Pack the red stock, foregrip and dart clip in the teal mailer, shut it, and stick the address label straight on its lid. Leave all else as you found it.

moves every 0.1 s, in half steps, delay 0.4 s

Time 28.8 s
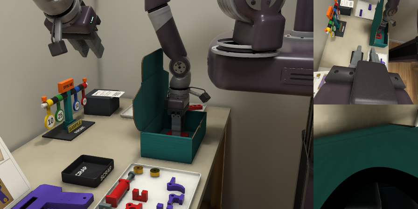C518 R520608509500600500531500595039e502484511 L464530445523568569595500468027e493436409

R519448562502486499504
R524474583499482498500
R528496597501480497504
R530504601502478499500
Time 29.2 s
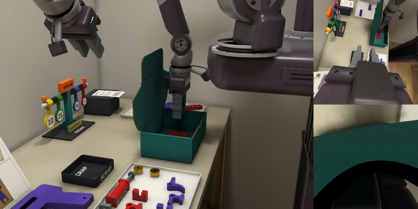C518 R520590510499600500529500596042e507466511 L464530445523568570595500468027e493436409

R531504598502478499503
R532504595504480498500
R532502595504480498504
R528502597502478499500
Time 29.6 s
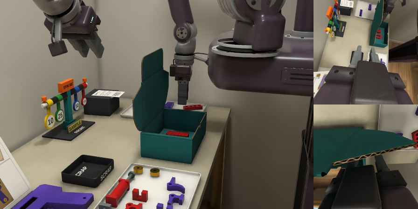C518 R525586528500600499516501599050e516459530 L464530445523568569595500468027e493436409

R528504597502478499504
R528504597504478498500
R528504595502478499503
R525502585502480499500e536510545 Le502500499
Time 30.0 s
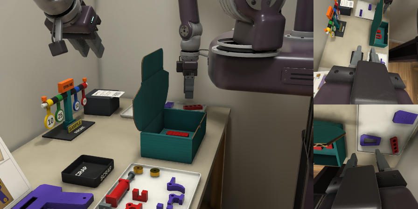C518 R532587552500600499497501600057e532459553 L464530445523568569595500468027e493436409

R523502571503484501500e532510538
R515500544e521506517
R507498515500498500500
hold
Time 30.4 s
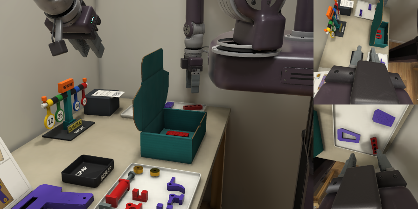C518 R537588570500600500483500598064e540461560 L464530445523568569595500468027e493436409

hold
hold
hold
hold
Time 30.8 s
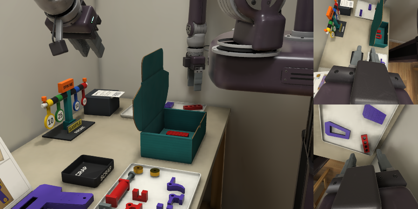C518 R539588578500600500477500597064e545462565 L464530445523568569595500468027e493436409

R501498497
hold
hold
hold
R501530497501500502481
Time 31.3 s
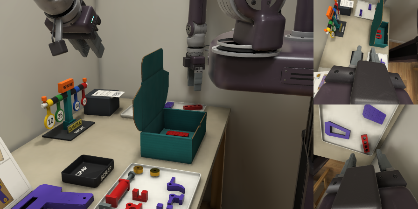C518 R539588578500600500477500597064e545462565 L464530445523568569595500468027e493436409

R501564497501502502474
R500576500e496576511 Le498500501
R500574500e500576500 Le496500502
R501560497e502562499 Le496500502
R503540497e502544499 Le496500502
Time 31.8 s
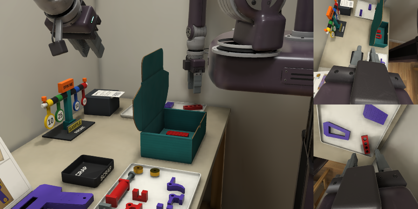C518 R539593577500600500478500597041e544465566 L464530445523568569595500468027e493436409

R502520499e501522502
hold
hold
hold
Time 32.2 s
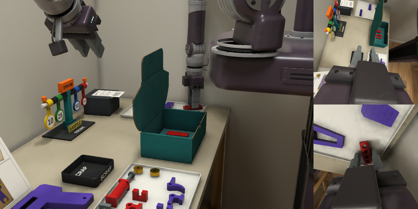C518 R539608577500600500478500598038e543481568 L464530445523568569595500468027e493436409

R501498497500500500462
hold
hold
R502498499
hold
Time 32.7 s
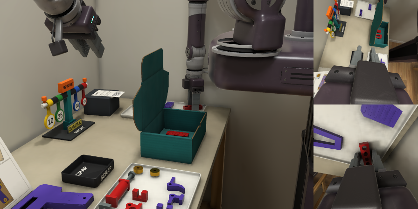C518 R539610577500600500478500598038e543483568 L464530445523568569595500468027e492436409

hold
R500464496
R498432486500502500500
R490434454500506500500e492438458 Le499500498
R478450422498512501500e483452433 Le499500498
R472464403498516501500e478466418 Le500498500
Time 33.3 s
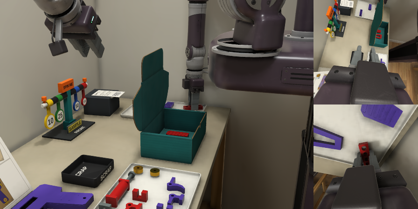C518 R539609577500600500478500598023e543480567 L464530445523568569595500468027e492436409

R470472395498516501500
R470474395498516501500
R470474395496516502500
R470476395496516502500
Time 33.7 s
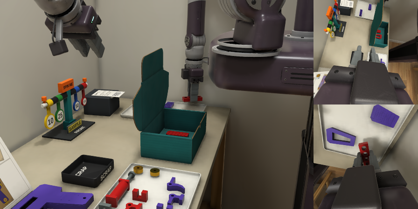C518 R536596566500600501485499599023e540469555 L464530445523568569595500468027e492436409

R470476395496516502500
R470476395496516502500
R468476394496516502500
R469478393496516502500
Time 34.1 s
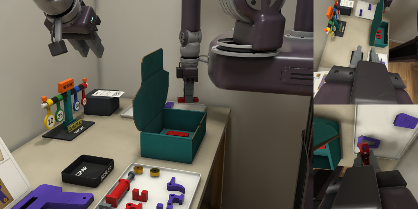C518 R529591543500600501497499600023e535464534 L464530445523568569595500468027e492436409

R471482392496516500500
R471486392496516500500
R471492392496518502500
R469498393496518502500
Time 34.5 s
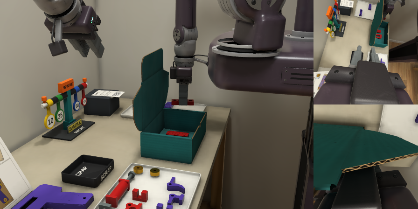C518 R523586520500600502510498599023e530459514 L464530445523568569595500468027e492436409

R473506396496516500500
R477536416496512500500
R482568440496508502500
R490586469
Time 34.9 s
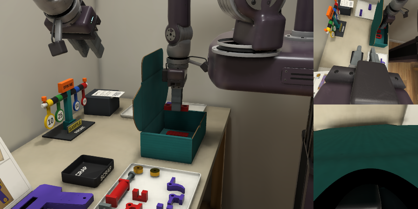C518 R517584500500600502521498598023e525457499 L464530445523568569595500468027e492436409

R499588492
R502572499
R503548501
R503524501
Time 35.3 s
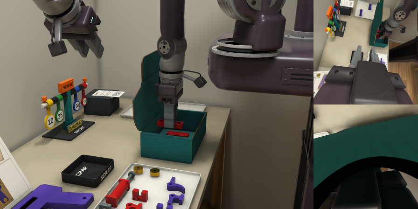C518 R511593482500600501530499595023e519466484 L464530445523568569595500468027e492436409

hold
hold
hold
hold
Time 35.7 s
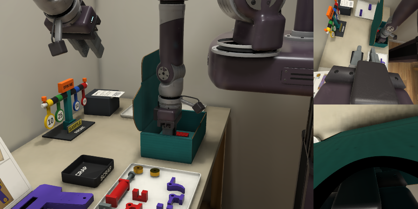C518 R511609481500600500531500595023e520482484 L464530445523568569595500468027e492436409

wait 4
R502500504500500500510
R502500504500500500508
R503498501
hold
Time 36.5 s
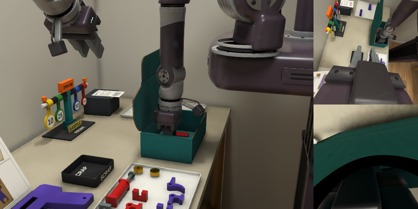C518 R511610481499600500531500595023e520483484 L464530445523568569595500468027e492436409

R503482501
R503456501
R501430502500502500500
R503416501
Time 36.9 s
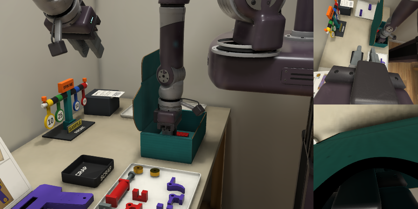C518 R511610482500600500531500595031e520483484 L464530445523568569595500468027e492436409

R503416501
R503428501499500498500
R503450503
R503478503
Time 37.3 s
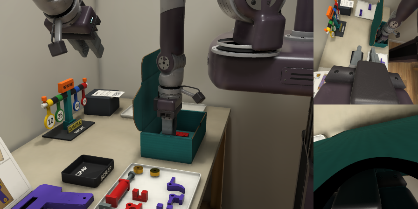C518 R511596481499600500532500595031e520469484 L464530445523568569595500468027e492436409

hold
hold
hold
B497500500
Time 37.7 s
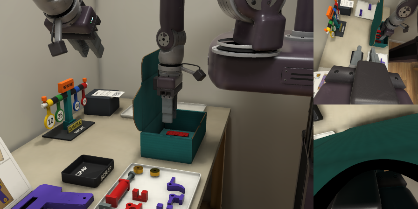C518 R511585482500600499532501595031e520458485 L464530445523568569595500468027e492436409

B487501500
B474501499
B461502499
B451502499
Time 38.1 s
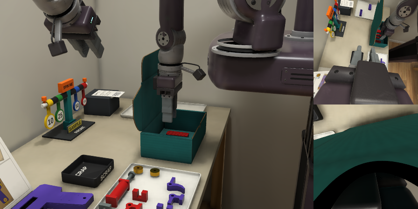C518 R511585482500600500532500595031e520458484 L464530445523568569595500468027e493436408

R510498498 B444502499
B441502499
B441503499
B444503499
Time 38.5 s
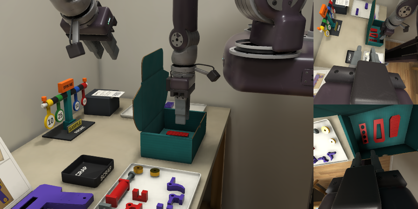C518 R523585477500600500532500595031e530458481 L476530441524568569595500468027e503435405

B451502499
B460502499
B472502500
B485501500
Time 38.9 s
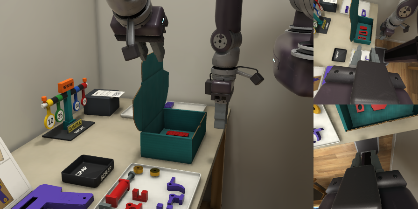C518 R548585468500600500532500595031e554458472 L501530432524568569595500468027e526436396

hold
hold
hold
hold
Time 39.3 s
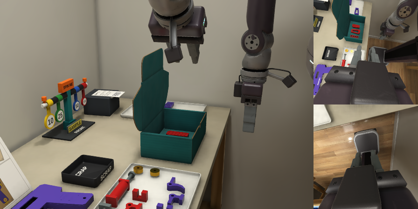C518 R564585462500600500532500595031e571458465 L517529425523568569595500468027e543436390

hold
hold
hold
hold
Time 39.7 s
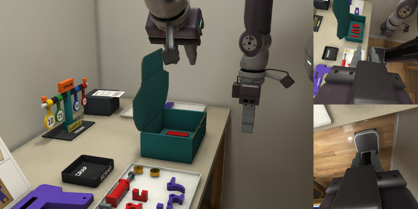C518 R562585462500600500532500595031e572458465 L515530426524568569595500468027e544436389

R482498523504492505500 L489520518
R466496546511482510500 L476540535
R455496560515476513500 L466554546
R448494570516474517500 L459562551
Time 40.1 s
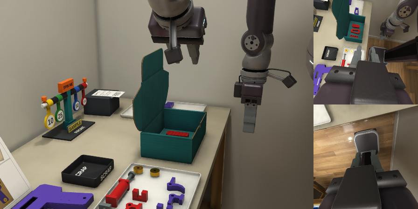C518 R563585462500600500532500595031e572458465 L516530426524568569595500468027e544436389

R448490574516472517500 L458566554
R450488575516470515500 L461566555
R453486576516470515500 L461564555499496503500
R452484579516470515500 L456562553
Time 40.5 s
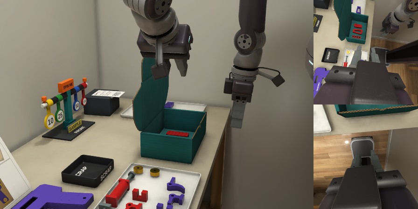C518 R553584474490599508516493598031e567458471 L508542435525568569594499467027e534446394

R457482581515468513500 L447556552
R460480582513468514500 L439548549
R467478583508468514500 L442532542
R473474582504468514500 L451520533
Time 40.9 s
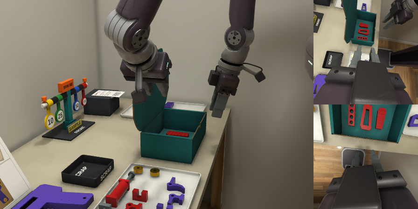C518 R543582488479597514497485599031e566457479 L500554445524568569595499468027e527456400

R483472580499468513500 L473508519
R491472578499466512500
R494468579499466512500
R494466579498466510500
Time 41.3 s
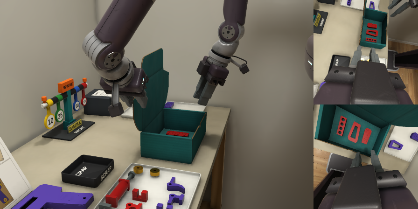C518 R534577508464593512472477593031e571456497 L486564456524568569595499468027e519475407

R487464578500464509500
R475464577500464511497
R465464564502466510500
R455464547501466508500
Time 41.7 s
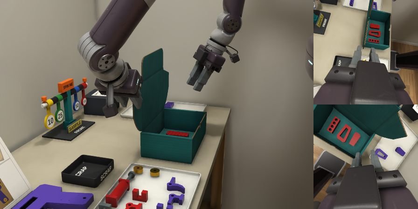C518 R532571524455589501454476586031e575453510 L485564456523569569595500468027e519476408

R451466528500464504500
R454470514500464500500
R459476501498464496500
R468482492498466490500
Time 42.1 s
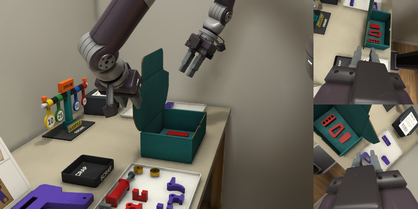C518 R525564539450586488435472571028e577451525 L485565457523569569595500469027e519476408

R479488488500470485500
R487492486500472480500
R492494488502478479500
R499494492503484483500
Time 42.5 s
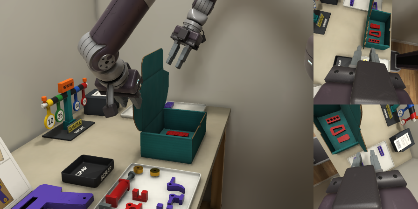C518 R515558542457586473418474551028e574454528 L485565457523569569595500469027e519475408

R502496495502492490500
L502498499
hold
R502498499
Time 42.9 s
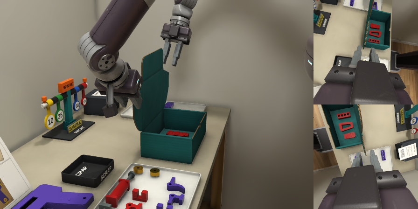C518 R512557540476591467407487534028e569459526 L485565457523569569595500469027e519475408

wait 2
R501498497 L501498497
R503498497 L500498496
R503498497
hold
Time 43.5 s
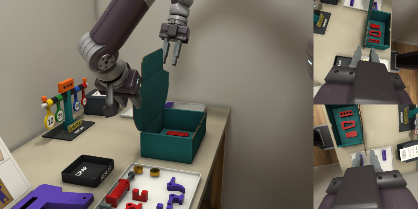C518 R512556540479592467406490532028e568460526 L484565457523569569595500469027e519476408

hold
R501504497498498495500 L503510507502500499500
R500512496498498490500 L503522516
R498522495497500488500 L504526523500498500500
R499528492497500488497 L504524524500498500500
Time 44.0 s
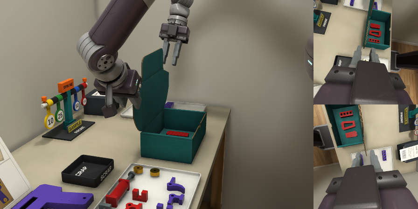C518 R512556540479592467406490532028e568460526 L484565456523569569595500469027e519476407

R500528489 L508522523
R499528487499500498500 L509518520500500500497
R499526487 L510518517
R500522489 L507514516
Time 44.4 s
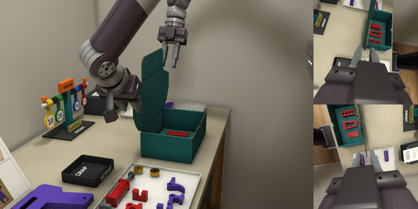C518 R511559539485593465405496531028e565465526 L484569460523568570595500469027e519480409

R500512491 L505508511
R500504496
hold
L504498498
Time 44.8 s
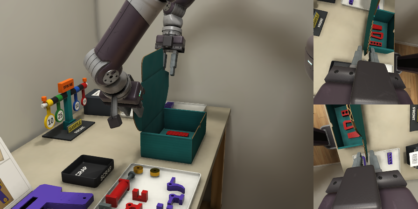C518 R510566537489593464405500531025e563470526 L486574465523568570595499469024e519484413

R504496498500500500494 L504498498501500502494
R504498498 L502498499
R502500499500500500494 L502500499500500500494
hold
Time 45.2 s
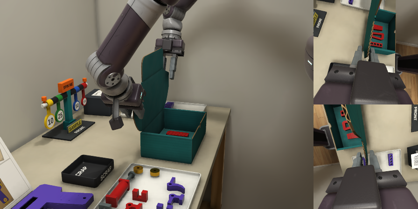C518 R510568536488593464405500531025e562471526 L486575466523568570595499469024e519485414

R501498497500500500496 L502498499500500500495
hold
R504498498501500502497 L502498499500500500497
hold
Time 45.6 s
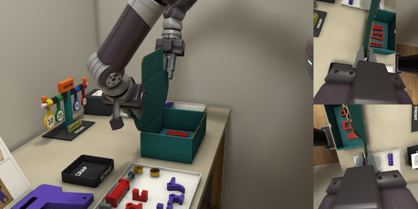C518 R510568536489593464405500531013e562472526 L486575466523568570595500469014e519485414

R502498499500500500497
hold
hold
R504498498500500500504
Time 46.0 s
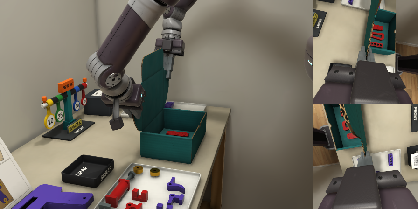C518 R510568536488593464405500531003e562471526 L486575466523568570595500469006e519485414

hold
hold
hold
hold
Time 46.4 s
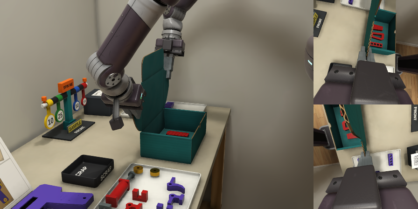C518 R510568536488593464405500531002e562471526 L486575466523568570595500469006e519485414

R504498498500508500500 L505498498500492500500
R507498497500516500500 L507498497500482500500
R511498495500526500500 L512498497500474500500
R513498494500532500500 L514498496500468500500
R512498492500536500500 L516498497500464500500
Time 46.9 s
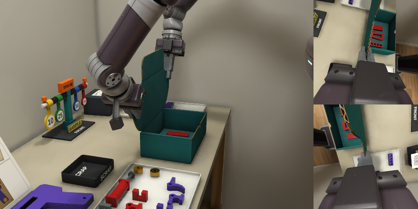C518 R510568536488593464405500532002e562471526 L486575466522568570595500470006e519485414

R511498491500536500500 L516498497500464500500
R511498491499536498500 L514498498500464500500
R510498489499536498500 L515498500498464501500
R510498489500536500500 L516498502498464501500
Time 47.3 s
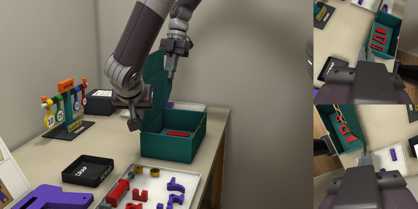C518 R512568535480593468414499551002e564466525 L488575466507568573600500491006e520479414

R510498489500534500500 L516498502500466500500
R509500487499534503500 L515500504500466500500
R509500487500536504500 L515500504501464502500
R510500484500536504500 L516500506500464504500
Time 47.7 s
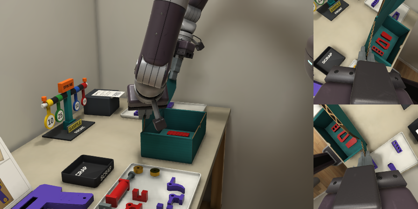C518 R514568533472593475432500573002e566461523 L491575466486568572598500519006e524472415

R510500484500534504500 L516500506501464506500
R509500485498534505500 L515500509502464505500
R509500485498534505500 L515500509504464505500
R510500482499534507500 L515500509504464505500
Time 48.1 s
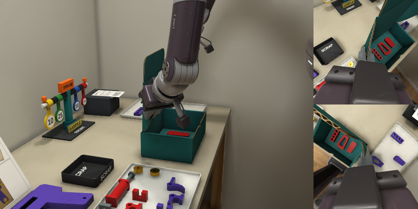C518 R516568531464592486458498591002e568456519 L495575467464567565588501548006e530469423

R510500482498536510500e509502485 L515500509505464506500e528514558
R510500482498536510500 L515502509506464508500
R508502483498536510500 L513504509507466510500
R510504482497534512500 L514504511507466510500
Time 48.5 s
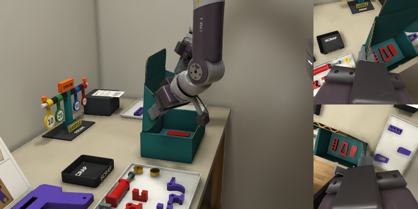C518 R518569529458591495480497598002e569454516 L498576468447565555573502568006e536470430

R511504482498532514500 L513504509509468511500
R511504482498530516500 L513504509510470513500
R508504483497530517500 L511504510512470512500
R508506483497526517500 L510506508513472514500
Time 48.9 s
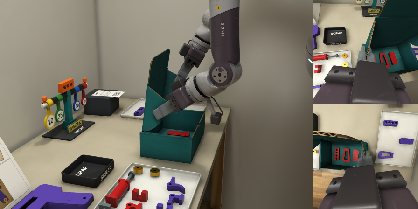C518 R519570526452587507508496600002e572455509 L501577470430559540552503585006e543473442

R510510484497522519500 L511510506512478517500
R517514488502514523500 L514512502512486521500
R519516489506506528500 L514514498512494527500
R520516491508502527500 L514514496509500529500
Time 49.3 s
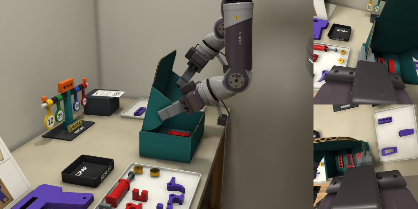C518 R521571522444581518531500595002e576458503 L503578472417550526530499595006e553479453

R519516494508498523500 L511514495508502527500
R514512496506498517500 L507510497507502521500
R509508496502500510500 L505506498504502514500
hold
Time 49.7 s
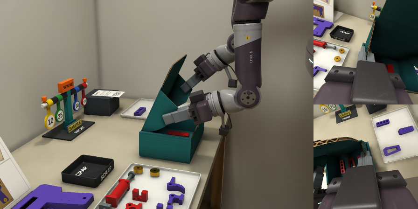C518 R525575520430566527539504592002e575468501 L506582472407530523522496597006e561495459

R503500497500500500500
R503498497500500500500
hold
R501498497500500500522
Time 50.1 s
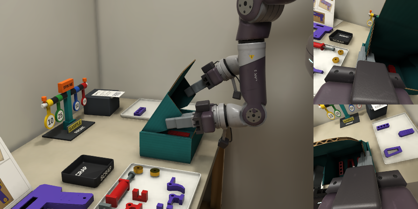C518 R527577520424559528538505593002e575474502 L507583472405520525524495597006e562503460

hold
hold
R501498497
R505496496
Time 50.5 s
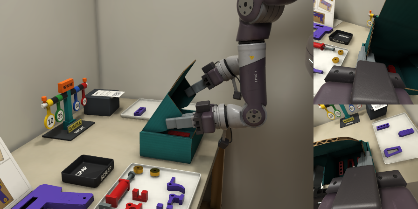C518 R527577520424559528538504593002e575474501 L507583472405520525524495597006e562503460

R524480489
R545462482
R555448475506494495500
R552442474512486488503
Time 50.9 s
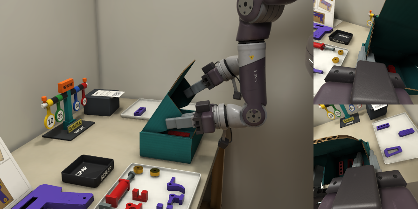C518 R527577520424559528538505593024e575474501 L507583472405520525524495597006e562503460

R536446477517480484500
R520454480518478481500
R511458482520476480500
R510458482520474480504 L501500497
